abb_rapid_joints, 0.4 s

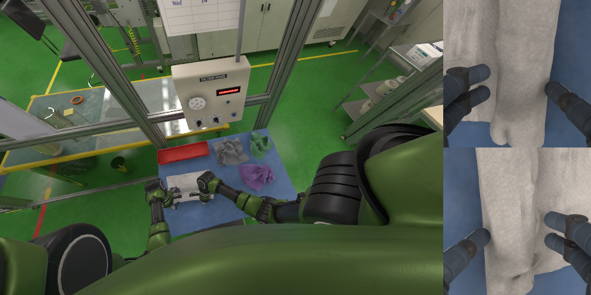R joints -44 -4 78 27 -85 38, 306 62 842, 25 20 -95, 97 -8 24, 52, tips 0 -35 146, 12 34 147, -12 34 147. L joints 9 -14 87 4 -101 -20, 321 213 843, 22 -25 -94, -97 9 -25, 52, tips 0 36 145, 12 -34 146, -12 -34 146. Torso joints 837. Base. Camera 95 -14 1823, 45 -11 -88, -23 -97 0
T_ROB_R: MoveAbsJ [-44.3,-3.9,77.8,26.7,-84.7,38.1], vmax, fine, tool0;
T_ROB_R: g_MoveTo 51.6;
T_ROB_R: Set_thumb [0.0,-34.7,145.6];
T_ROB_R: Set_index [11.5,33.9,146.6];
T_ROB_R: Set_middle [-11.5,34.0,146.5];
T_ROB_L: MoveAbsJ [9.0,-14.1,87.5,3.6,-101.2,-20.4], vmax, fine, tool0;
T_ROB_L: g_MoveTo 52.1;
T_ROB_L: Set_thumb [0.0,35.7,145.3];
T_ROB_L: Set_index [11.5,-33.6,146.4];
T_ROB_L: Set_middle [-11.5,-33.5,146.5];
Set_torso [836.6];
Set_base [0.0,0.0,0.0];

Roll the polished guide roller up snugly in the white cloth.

T_ROB_R: MoveAbsJ [-44.1,-2.8,73.8,26.9,-82.2,36.7], vmax, fine, tool0;
T_ROB_R: g_MoveTo 51.8;
T_ROB_R: Set_thumb [0.0,-34.8,145.5];
T_ROB_R: Set_index [11.5,33.8,147.0];
T_ROB_R: Set_middle [-11.5,34.1,146.7];
T_ROB_L: MoveAbsJ [9.1,-13.1,83.8,3.5,-98.5,-20.6], vmax, fine, tool0;
T_ROB_L: g_MoveTo 52.4;
T_ROB_L: Set_thumb [0.0,36.2,145.3];
T_ROB_L: Set_index [11.5,-34.5,146.3];
T_ROB_L: Set_middle [-11.5,-33.6,146.4];
Set_base [0.1,0.0,0.0];
